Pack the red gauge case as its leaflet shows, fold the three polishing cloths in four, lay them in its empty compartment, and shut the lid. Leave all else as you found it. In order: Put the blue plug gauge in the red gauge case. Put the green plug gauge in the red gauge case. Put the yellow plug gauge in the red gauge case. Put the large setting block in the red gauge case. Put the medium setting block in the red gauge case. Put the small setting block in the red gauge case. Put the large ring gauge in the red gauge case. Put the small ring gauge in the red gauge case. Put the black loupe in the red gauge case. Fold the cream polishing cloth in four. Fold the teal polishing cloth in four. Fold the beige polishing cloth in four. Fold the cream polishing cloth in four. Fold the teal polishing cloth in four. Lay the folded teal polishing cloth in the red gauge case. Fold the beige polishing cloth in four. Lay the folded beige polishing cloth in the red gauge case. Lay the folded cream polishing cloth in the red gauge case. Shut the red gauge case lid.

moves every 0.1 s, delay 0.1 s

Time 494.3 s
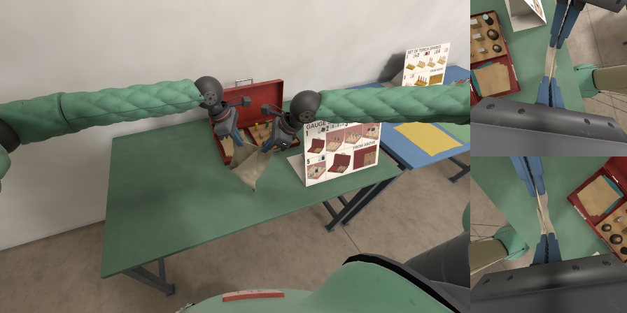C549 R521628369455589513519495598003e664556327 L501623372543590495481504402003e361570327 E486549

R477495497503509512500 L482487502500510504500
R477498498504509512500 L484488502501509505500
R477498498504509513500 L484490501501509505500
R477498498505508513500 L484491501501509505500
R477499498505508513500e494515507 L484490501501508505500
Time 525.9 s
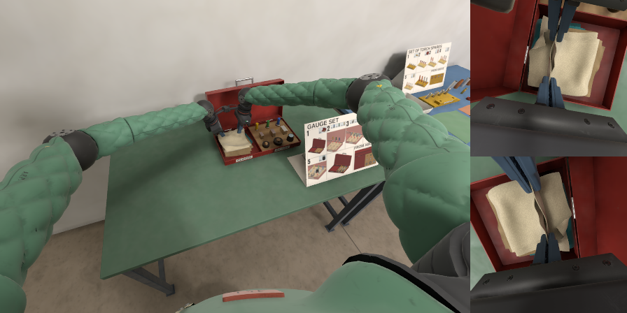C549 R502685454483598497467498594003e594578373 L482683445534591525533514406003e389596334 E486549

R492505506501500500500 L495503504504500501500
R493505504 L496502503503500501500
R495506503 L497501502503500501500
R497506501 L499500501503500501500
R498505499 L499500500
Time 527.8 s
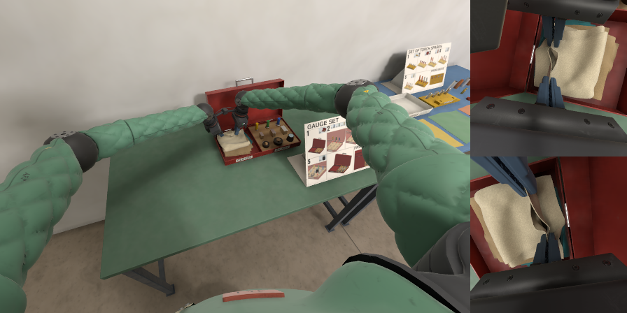C549 R499691457483598498467496594003e589582373 L480685448532590531532520407003e389597334 E486549

R500500503501500500500 L500499501502500501500
R500500505 L500499502503499500500
R500500506502500501500 L501500502503499500500e513504504
R500500506e483508502 L501499501502500500500
R501500506502500500500 L501498502502500501500
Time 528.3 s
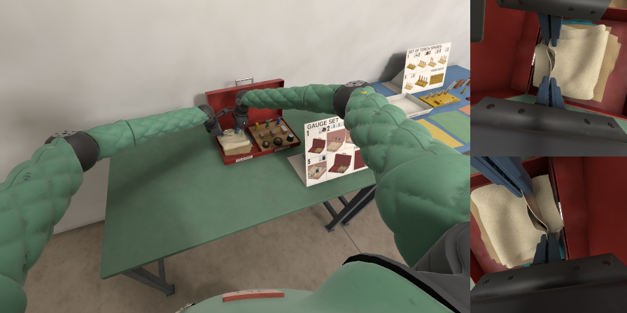C549 R500692460481598499467494594003e588583374 L481686450531589534532524409003e390596334 E486549

R501499506502500500500 L500499502
R501499504 L500499501
R500499502 L500498500501500500500
hold
L499498499
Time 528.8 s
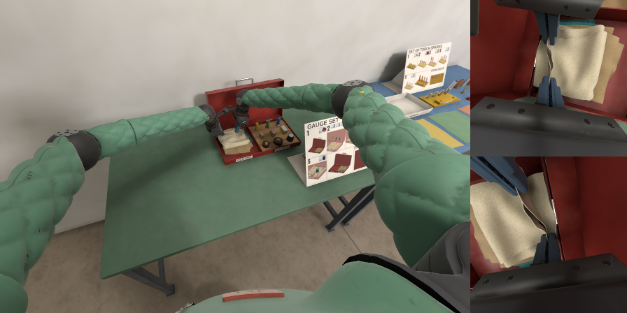C549 R500692463481598501467493594003e586583374 L481686451530588536532526409003e391596335 E486549

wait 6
R500498499
R500497499 L500497498
R500495499
R500492498501500500500 L500496498
R501490498 L500495498
R502489497 L501494497499501499500
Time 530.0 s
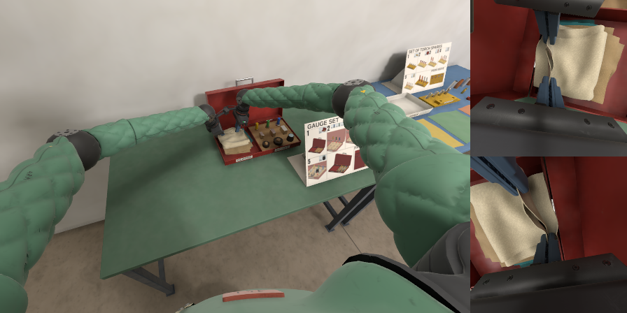C549 R500690462481598501467493594003e588582374 L481686451530588536532526409003e391596334 E486549

R503488495 L501494496498501499500
R503488493499500500500 L501494495498500499500
R504489491 L502493494497500499500
R505490489498500501500 L502493494496500499500
R506490489 L502493494496500499500
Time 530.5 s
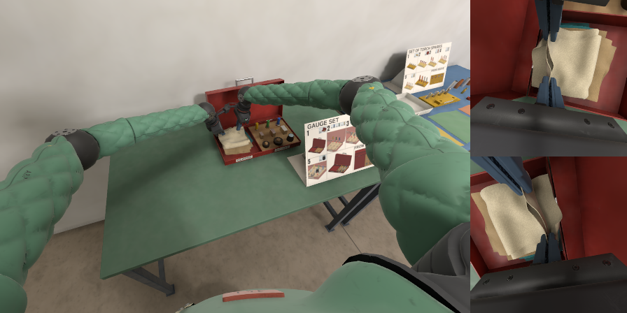C549 R502685460481598500467493594003e594579373 L482683449532589531532521408003e390596335 E486549

R506490489498499501500 L502493493496500499500
R504491490e497502500 L501494493497500499500
R503493492499500501500e495502501 L500495495498500499500
R501495494 L500496496498500499500
R501497496
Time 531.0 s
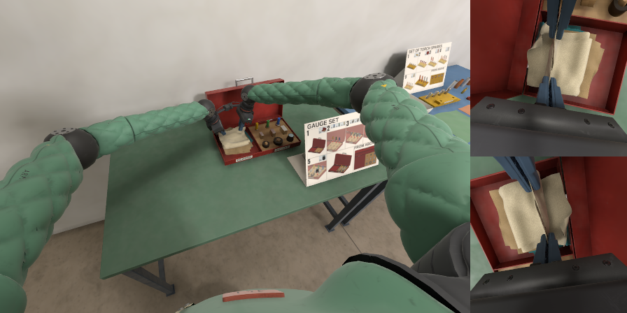C549 R505682455479598498467495594003e599576372 L483681447534590526532515406003e390595335 E486549

hold
hold
R500495497 L499496497
R501492495 L500492495499499500500
R503487491499500499500 L501487491497499499500
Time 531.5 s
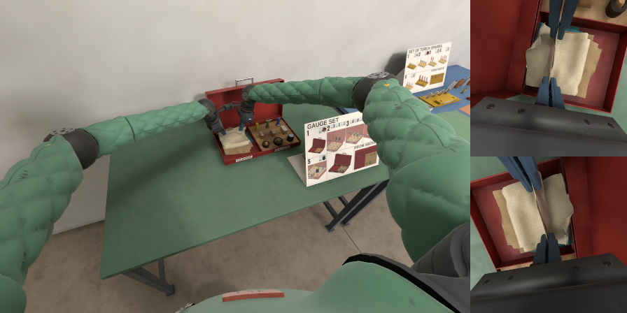C549 R505681454479598498467495594003e600576371 L484680446534591525533513406003e389595334 E486549

R504484488 L502484488496500498500
R504479486 L502480486495500498500e504496503
R505476485 L503477485495500499500
R505474486 L503474486496500499500
R504475487 L503474487497500499500
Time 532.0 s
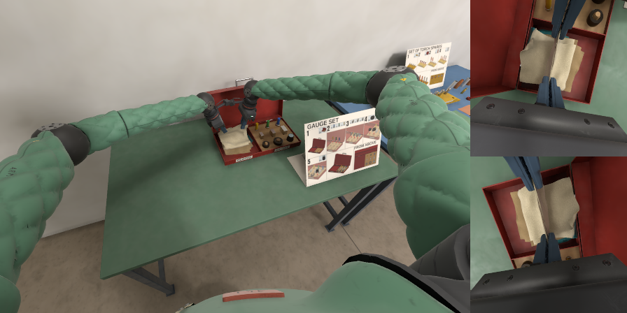C549 R508670447480598497467496594003e608570369 L486670440537591518533505406003e385590334 E486549

R504474489e501492501 L502473488
R503472490499499500500e502490500 L502472489
R502471491e500491501 L501471491
R502472493 L501471492
R501470495 L500470494e503487505
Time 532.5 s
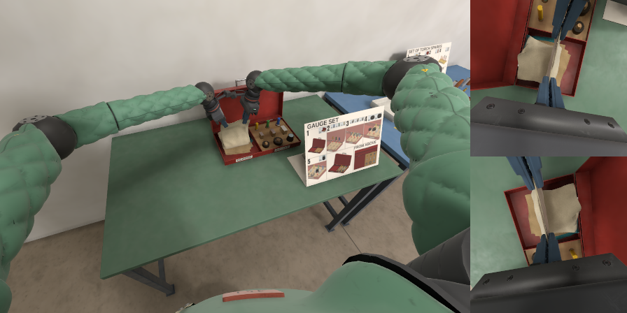C549 R509657443480598496467497594003e614562367 L487655435538591517533504406003e380583334 E486549

R500471497 L499472496
R500469498 L499470498
R500471498 L499472497
R500473498e496492502 L500473497
R501475497e494492503 L500476496e507493505
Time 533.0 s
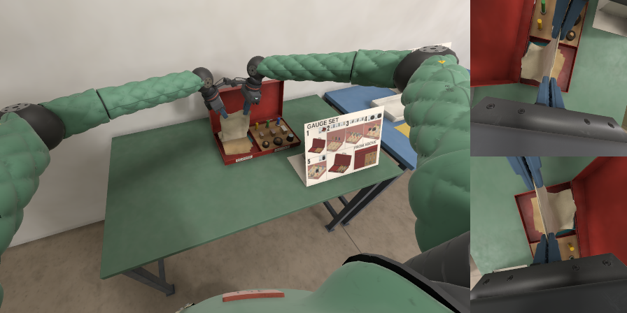C549 R509642442479598496466497594003e617556366 L487641434538591517533504406003e377575335 E486549

R501477496 L500478495e506492504
R501479495 L500479494
R501484494 L500485493
R501486495 L500487495
R501489496 L500490496
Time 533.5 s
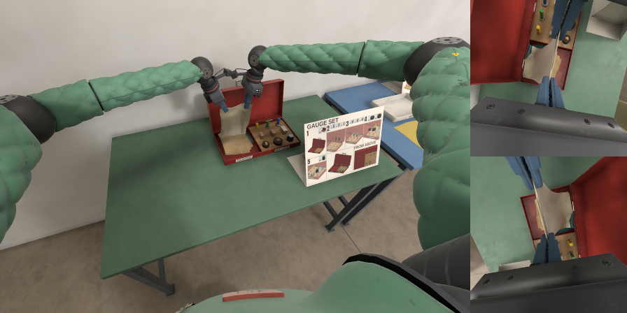C549 R510634440480598496466497594003e620552365 L488632432538591517533504406003e376571335 E486549

R500492497 L500493497
L499496497
R499497499
hold
hold
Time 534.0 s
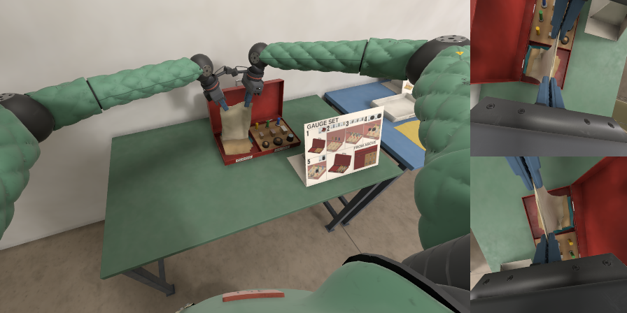C549 R510632440480598495466497594003e620552365 L488631432538591517533504406003e375570334 E486549

L499498498
hold
hold
hold
hold
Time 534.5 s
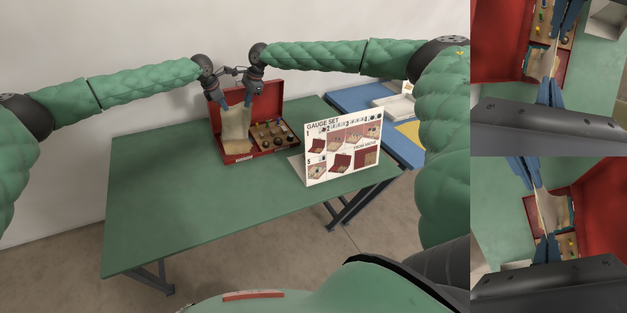C549 R510632440480598495466497594003e620552365 L488631432538591517533504406003e375570335 E486549

L499498499
R499495500 L498495500
R499491501 L498491501
R498486503501501500500 L497486503
R498482505 L496482505
R497482508501500500500e485496508 L495481508e511501505
